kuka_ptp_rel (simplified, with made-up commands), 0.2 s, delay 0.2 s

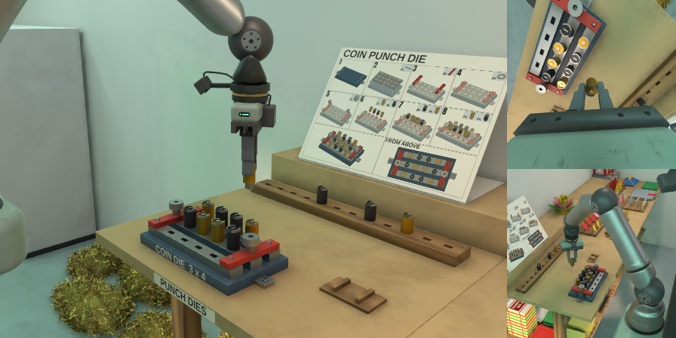R joints 8 30 -26 105 17 49 11, 480 -236 145, 1 0 -100, 80 60 1, 22. Torso joints 474. Base. Camera -116 -861 405, 67 69 -29, 72 -69 1

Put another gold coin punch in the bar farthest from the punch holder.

PTP_REL {A1 -0.90, A2 -4.37, A3 -0.61, A4 8.69, A5 -1.20, A6 -4.76, A7 -0.22}
GRIP(0.0)
